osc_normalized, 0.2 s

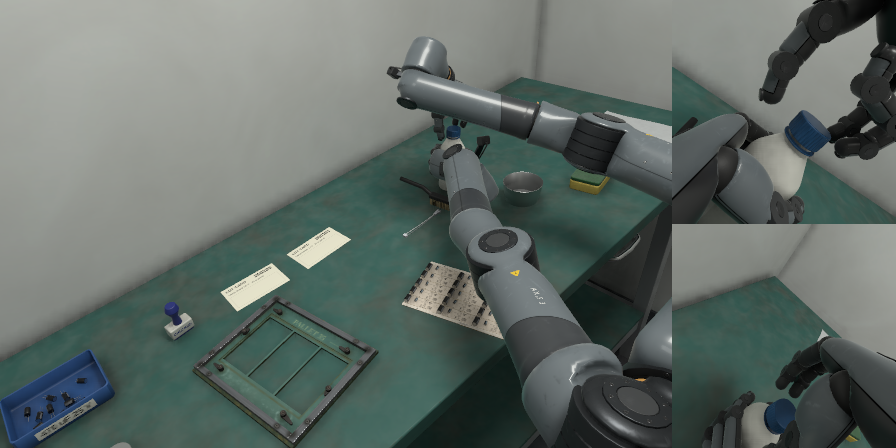R 729 -293 1062, -1 -1 -100, 9 -100 1, 57, tips 13 5 123, 26 77 125, 6 79 124, -13 40 65. L 736 -320 981, 36 -89 -26, -92 -38 1, 18, tips 18 -25 121, 25 -61 123, 6 -58 122, -15 -70 119. Camera 16 528 1607, 68 -44 -59, -62 -77 -14

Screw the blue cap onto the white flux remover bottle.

[-0.003, -0.013, 0.004, 0.000, 0.000, 0.000, 0.04, 0.013, 0.031, 0.004, 0.000, 0.000, 0.000, 0.000, -0.007, -0.001, 0.000, 0.000, 0.000, 0.000, 0.000, 0.000, 0.000, 0.000, 0.000, 0.93, 0.000, 0.000, 0.000, 0.000, 0.000, 0.000, 0.000, 0.000, 0.000, 0.000, 0.000, 0.000]
